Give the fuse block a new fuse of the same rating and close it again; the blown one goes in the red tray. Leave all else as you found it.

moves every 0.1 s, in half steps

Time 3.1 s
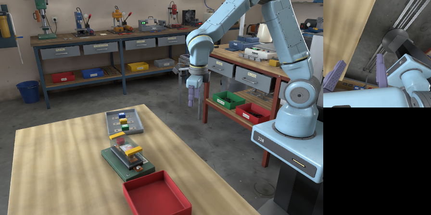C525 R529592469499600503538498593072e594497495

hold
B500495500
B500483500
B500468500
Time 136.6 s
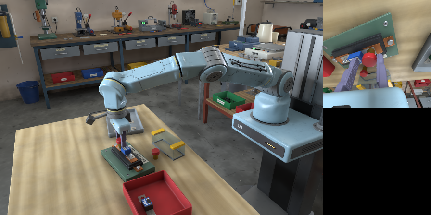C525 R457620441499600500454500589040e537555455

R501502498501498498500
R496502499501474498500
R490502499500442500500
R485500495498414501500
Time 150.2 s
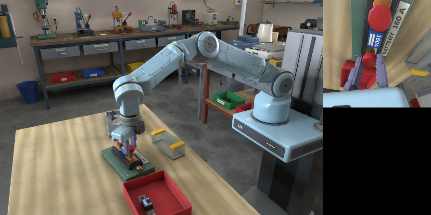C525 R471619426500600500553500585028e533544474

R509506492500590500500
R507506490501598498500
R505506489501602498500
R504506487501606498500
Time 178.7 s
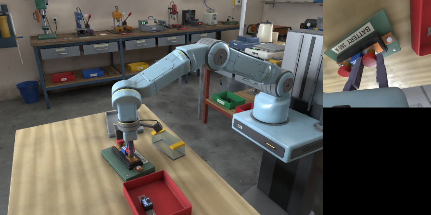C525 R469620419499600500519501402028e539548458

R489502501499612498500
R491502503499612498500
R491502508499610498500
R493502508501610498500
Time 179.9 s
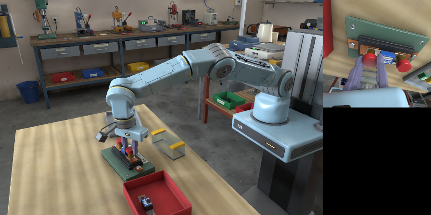C525 R466620424500600501414499550028e542552450

hold
hold
R504502501498504499512
hold
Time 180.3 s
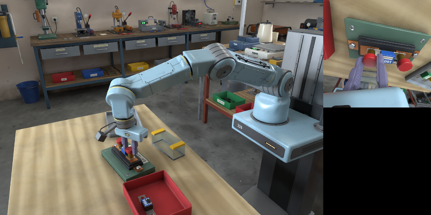C525 R466620425499600500415499553029e542552450

hold
R502502499
hold
hold
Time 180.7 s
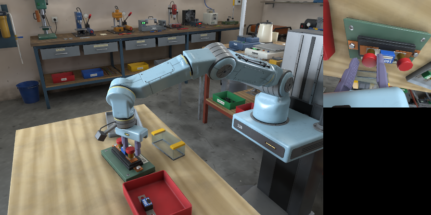C525 R466620425500600500416500554040e542551450

R498482501
R496462505498496499532
R509460513491478503500
R522476519481462509500
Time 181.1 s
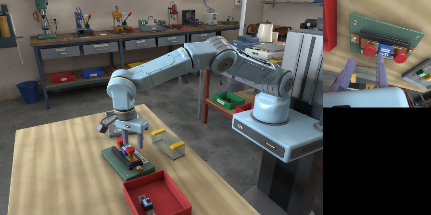C525 R467614427498600495410501545053e543547452

R532480520476454512500
R538484520472448509500
R543492523465438506500
R548496527462432503500
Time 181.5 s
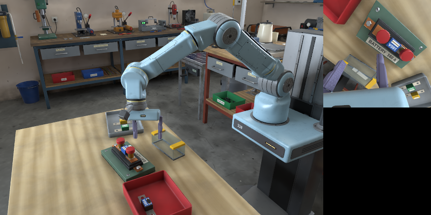C525 R476612432499596471400501504072e547529464

R554496530459428498500
R556496531459426492500
R556502535462432487500
R560510538467438484500
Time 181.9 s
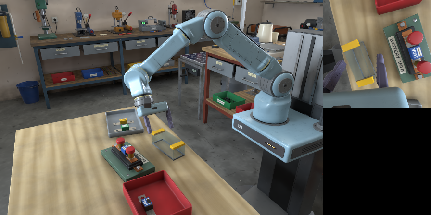C525 R488612439527583451412500452072e542526484

R549522533481460488500
R533530524
R519522512
R507506506
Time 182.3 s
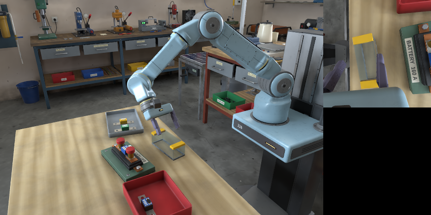C525 R495616443535579450418500443072e539527490

R499502502500500500500
hold
R500504500
R498520501
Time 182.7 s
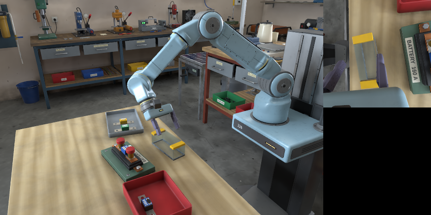C525 R495617443535579450418500443072e539527490

R495536503
R497544503
R501544502
R505534504
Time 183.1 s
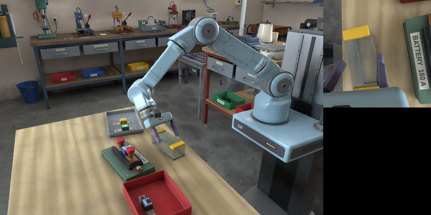C525 R494625444535579450418500442072e536532490

R507522506
R507510504e497502510
hold
hold
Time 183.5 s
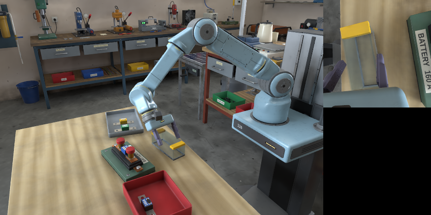C525 R495628445535579450418500443072e535533491

R500498500500500500460
R500500500500500500460
R500500500500500500460
R500500500500500500460
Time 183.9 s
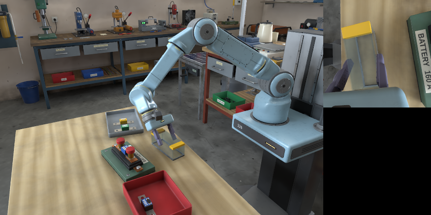C525 R495628445535579450418500442054e535533491

R500500500500500500490
R500500500500500500490
R500500500500500500490
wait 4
R500500500500500500519
